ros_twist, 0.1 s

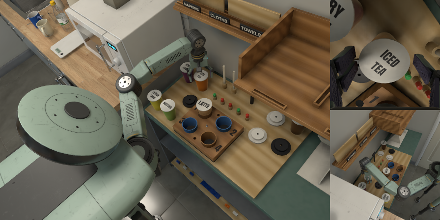R 760 226 106, 0 0 -100, 71 -70 0, 92. Base. Camera 153 -484 1128, 27 55 -79, 72 -66 -21

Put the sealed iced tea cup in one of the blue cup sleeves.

twist: {linear: {x: 0.000, y: 0.000, z: 0.000}, angular: {x: 0.00, y: 0.00, z: 0.00}}
gripper: {position: 0.063}
cmd_vel: {linear: {x: 0.000, y: 0.000}, angular: {z: 0.00}}
